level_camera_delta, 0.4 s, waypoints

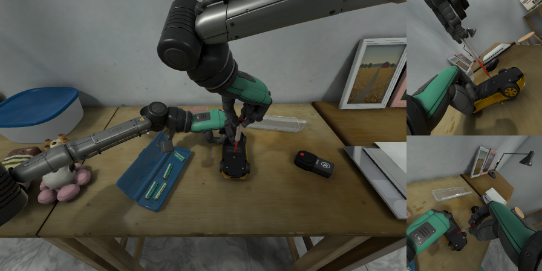R 75 239 314, 4 99 11, 93 -7 35, 2, tips 15 39 124, 24 57 126, 6 54 125, -10 43 56, -22 41 52. L 75 366 379, 59 80 6, -80 60 -5, 0, tips 21 -44 80, 17 -51 125, 6 -44 74, -10 -40 66, -22 -39 60. Base. Head 5 25. Camera 416, -2 67 74, 100 2 0

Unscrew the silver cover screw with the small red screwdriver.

R499502518485486499499t502510497i498491497m500499499r500500500l500500500 L500502500500500500500t500501500i500498500m500500500r500500500l500500501 B500500500 E499500
